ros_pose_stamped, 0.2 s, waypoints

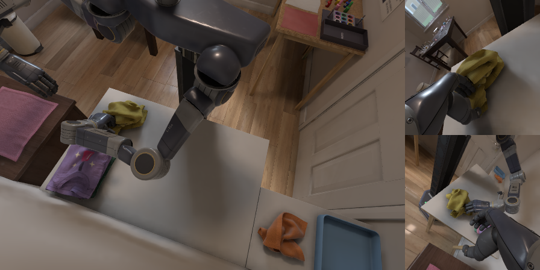R 376 -349 1003, 3 -8 -100, -33 94 -8, 50, tips 15 14 124, 21 79 125, 4 79 125, -13 80 122, -28 81 109. L 336 -142 819, 1 0 -100, 85 53 1, 38, tips 15 -20 124, 21 -73 125, 4 -73 125, -13 -74 121, -28 -76 109. Base. Camera 419 370 1615, -37 -19 -91, -59 80 7
right_pose: {position: {x: 0.3764, y: -0.3492, z: 1.0029}, orientation: {x: -0.166, y: 0.985, z: -0.042, w: 0.009}}
right_gripper: {position: 0.0497}
right_thumb: {thumb_x: 0.0148, thumb_y: 0.0142, thumb_z: 0.1240}
right_index: {index_x: 0.0212, index_y: 0.0787, index_z: 0.1253}
right_middle: {middle_x: 0.0037, middle_y: 0.0791, middle_z: 0.1254}
right_ring: {ring_x: -0.0127, ring_y: 0.0798, ring_z: 0.1216}
right_little: {little_x: -0.0280, little_y: 0.0813, little_z: 0.1090}
left_pose: {position: {x: 0.3360, y: -0.1421, z: 0.8189}, orientation: {x: 0.484, y: 0.875, z: 0.003, w: 0.002}}
left_gripper: {position: 0.0379}
left_thumb: {thumb_x: 0.0148, thumb_y: -0.0202, thumb_z: 0.1237}
left_index: {index_x: 0.0209, index_y: -0.0731, index_z: 0.1252}
left_middle: {middle_x: 0.0042, middle_y: -0.0731, middle_z: 0.1249}
left_ring: {ring_x: -0.0127, ring_y: -0.0737, ring_z: 0.1214}
left_little: {little_x: -0.0278, little_y: -0.0757, little_z: 0.1093}
base: {forward: 0.0000, left: 0.0000, turn_left: 0.000}

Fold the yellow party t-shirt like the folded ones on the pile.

right_pose: {position: {x: 0.3764, y: -0.3491, z: 1.0028}, orientation: {x: -0.166, y: 0.985, z: -0.041, w: 0.009}}
right_gripper: {position: 0.0499}
right_thumb: {thumb_x: 0.0149, thumb_y: 0.0146, thumb_z: 0.1240}
right_middle: {middle_x: 0.0038, middle_y: 0.0785, middle_z: 0.1254}
right_ring: {ring_x: -0.0127, ring_y: 0.0800, ring_z: 0.1216}
right_little: {little_x: -0.0279, little_y: 0.0808, little_z: 0.1089}
left_pose: {position: {x: 0.3350, y: -0.1417, z: 0.8012}, orientation: {x: 0.484, y: 0.875, z: 0.002, w: 0.000}}
left_gripper: {position: 0.0381}
left_thumb: {thumb_x: 0.0149, thumb_y: -0.0200, thumb_z: 0.1237}
left_index: {index_x: 0.0208, index_y: -0.0726, index_z: 0.1251}
left_middle: {middle_x: 0.0043, middle_y: -0.0726, middle_z: 0.1248}
left_ring: {ring_x: -0.0126, ring_y: -0.0730, ring_z: 0.1214}
left_little: {little_x: -0.0270, little_y: -0.0756, little_z: 0.1093}
